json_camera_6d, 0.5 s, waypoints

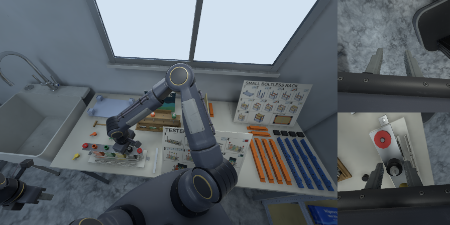R -209 194 690, 0 61 79, -37 74 -57, 40. L -501 336 517, 0 61 79, 100 8 -5, 40. Base. Head -25 52. Camera 798, 0 -61 -79
{"right": {"position": [-0.209, 0.194, 0.690], "rotation": [0.930, 0.290, -0.227, -0.368, 0.737, -0.567], "gripper": 0.040}, "left": {"position": [-0.501, 0.336, 0.517], "rotation": [0.093, -0.785, 0.612, 0.996, 0.076, -0.053], "gripper": 0.040}, "base": [0.000, 0.000, 0.000], "head": [-0.435, 0.909]}

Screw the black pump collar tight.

{"right": {"position": [-0.209, 0.194, 0.691], "rotation": [0.882, 0.375, -0.285, -0.471, 0.697, -0.540], "gripper": 0.022}, "left": {"position": [-0.500, 0.335, 0.517], "rotation": [0.093, -0.785, 0.612, 0.996, 0.077, -0.053], "gripper": 0.040}, "base": [0.000, 0.000, 0.000], "head": [-0.433, 0.909]}
